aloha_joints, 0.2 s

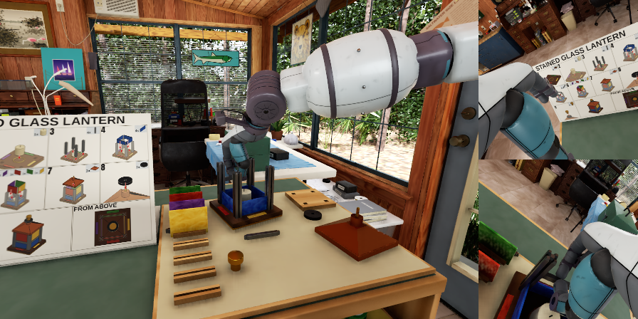R joints -19 127 51 103 70 -57 69, 846 -333 88, 5 -2 -100, 97 -23 6, 0, tips 24 46 133, 27 69 136, 8 55 79. L joints 143 45 -69 104 78 -99 55, 740 171 347, 0 0 -100, -100 0 0, 119, tips 22 14 152, 30 -130 154, 6 -130 154. Torso joints 285. Base. Camera 319 20 311, 79 -55 -26, -57 -82 0
[2.496, 0.792, -1.205, 1.809, 1.360, -1.735, 0.955, 1.00, 0.022, 0.014, 0.152, 0.030, -0.130, 0.154, 0.006, -0.130, 0.154, -0.330, 2.215, 0.895, 1.789, 1.217, -0.999, 1.204, 0.00, 0.024, 0.046, 0.133, 0.027, 0.069, 0.136, 0.008, 0.055, 0.079, 0.285, 0.000, 0.000, 0.000]

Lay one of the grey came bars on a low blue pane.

[2.496, 0.792, -1.205, 1.809, 1.360, -1.735, 0.955, 1.00, 0.022, 0.014, 0.152, 0.030, -0.130, 0.154, 0.006, -0.130, 0.154, -0.351, 2.219, 0.885, 1.786, 1.210, -0.983, 1.214, 0.00, 0.026, 0.059, 0.127, 0.029, 0.057, 0.129, 0.008, 0.055, 0.079, 0.285, 0.000, 0.000, 0.000]
